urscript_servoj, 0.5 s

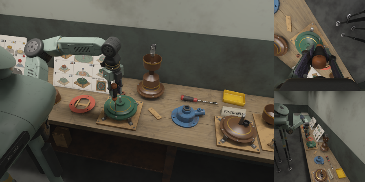R joints -25 117 69 112 57 98 -150, 530 -252 250, 0 0 -100, -83 56 0, 30. Torso joints 595. Base. Camera -224 -529 934, 74 16 -65, 22 -98 1
servoj([-0.4344, 2.0441, 1.1995, 1.9473, 0.9930, 1.7079, -2.6240])
rq_move(190)
set_torso([0.595])
set_base([0.000, 0.000, 0.0000])

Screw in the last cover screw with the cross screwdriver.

servoj([-0.4318, 2.0045, 1.2345, 1.9885, 1.0371, 1.6784, -2.8887])
rq_move(209)
